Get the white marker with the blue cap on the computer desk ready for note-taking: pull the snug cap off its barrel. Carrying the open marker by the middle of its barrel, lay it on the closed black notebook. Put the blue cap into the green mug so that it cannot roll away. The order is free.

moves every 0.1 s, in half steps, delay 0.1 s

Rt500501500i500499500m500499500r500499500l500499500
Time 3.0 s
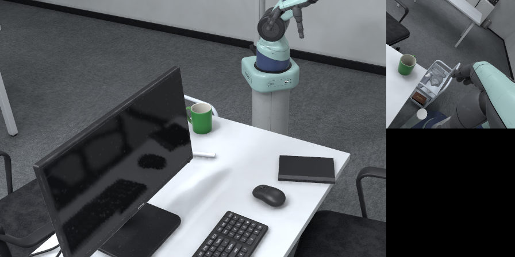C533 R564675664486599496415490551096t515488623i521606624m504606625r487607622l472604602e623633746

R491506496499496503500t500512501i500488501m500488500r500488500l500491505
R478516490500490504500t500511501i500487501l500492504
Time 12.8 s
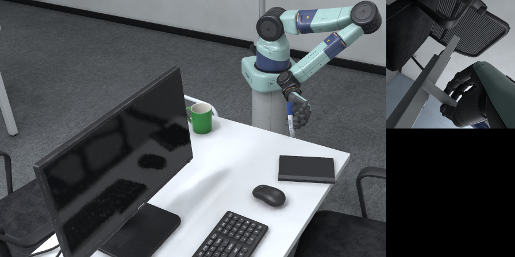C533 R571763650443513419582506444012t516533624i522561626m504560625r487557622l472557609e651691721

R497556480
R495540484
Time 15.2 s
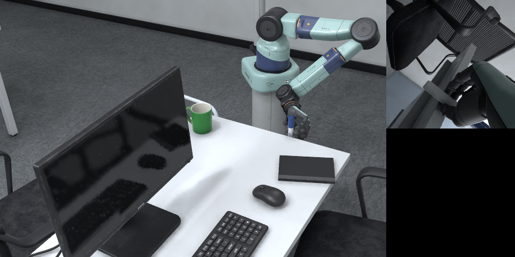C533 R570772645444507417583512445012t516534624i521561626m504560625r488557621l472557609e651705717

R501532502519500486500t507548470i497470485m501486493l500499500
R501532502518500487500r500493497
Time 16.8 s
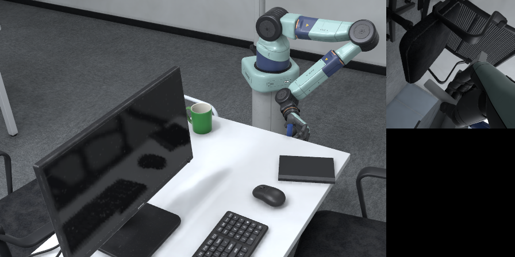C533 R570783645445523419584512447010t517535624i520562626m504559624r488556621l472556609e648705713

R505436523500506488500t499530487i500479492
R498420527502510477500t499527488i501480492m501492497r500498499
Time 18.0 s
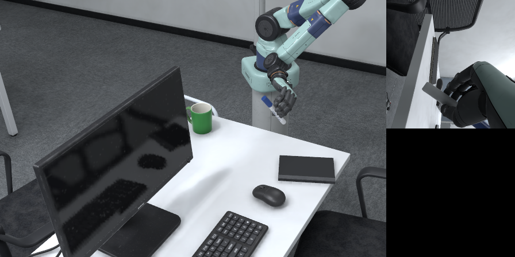C533 R555749655451555433564470429012t514533624i521560626m504559625r487558622l472556609e624656710

R407448501504520457500e394424488
R403452499503520456500e394432488
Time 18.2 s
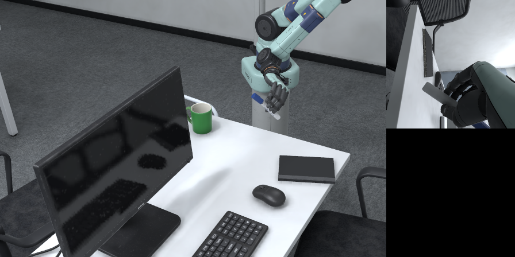C533 R550746655453560435558465426012t514533624i521560626m504559625r487558622l472556609e620652709

R400456498502520458500e395442490
R396462499502520458500e398452491
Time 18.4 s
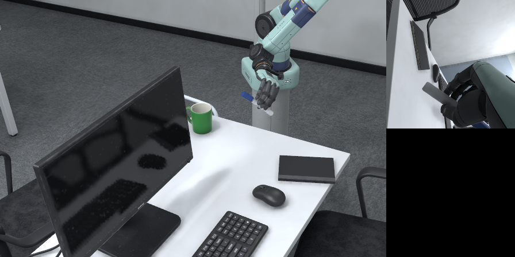C533 R542742655458567438549460423012t514533624i521560626m504559625r487558622l472556609e611646708

R396468499502520458500e401462488
R396474499504520457500e405472488
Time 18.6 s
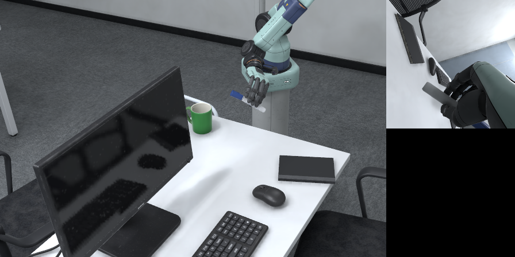C533 R534739655463572441539455420012t514533624i521560626m504559625r488558622l472556609e603642708

R400480501504522457500e412480487
R405486502504522460500t501523492e421488486
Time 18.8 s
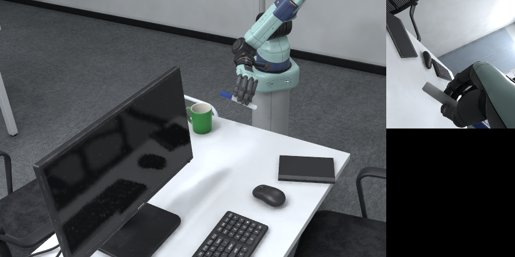C533 R526736655469577444529451418012t514533624i521560626m504559625r488558622l472556609e594639707

R415494503503522463500e428494486
R434498503502518468500e443498488
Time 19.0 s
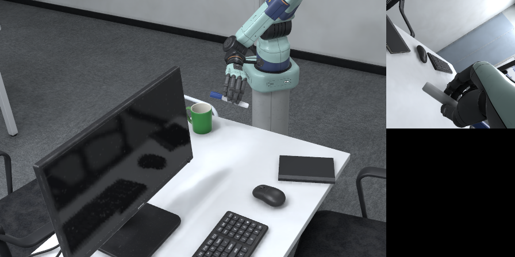C533 R518735655475581447517449415012t514533624i521560626m504559625r488558622l472556609e588638706

R454500502502514477500e460500492
R476500503502508487500e478500495
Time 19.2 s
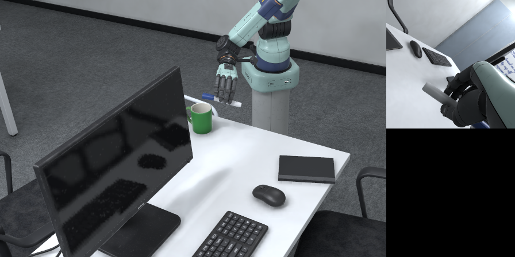C533 R511735656480583448507449414012t514533625i521560626m504559625r488558622l472556609e582638704

Re492500498
hold
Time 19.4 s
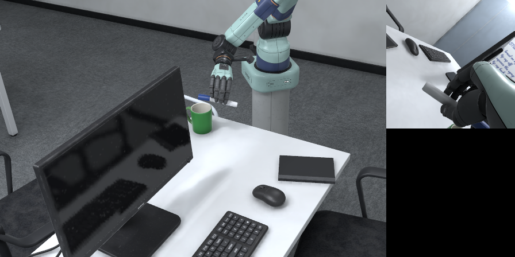C533 R509735656483585449502449414012t514533625i521560626m504559625r488558622l472556609e579638704

hold
R498500501497500492500
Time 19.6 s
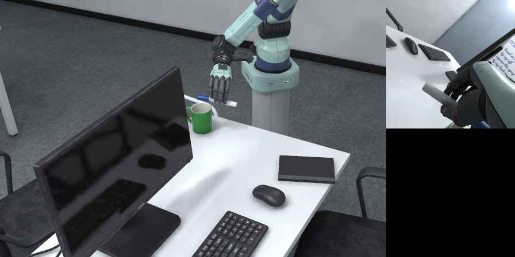C533 R508735656483585450501449414012t514533625i521560626m504559625r488558622l472556609e579638704

R497498502497500483500
R493498504493500469500t502523491
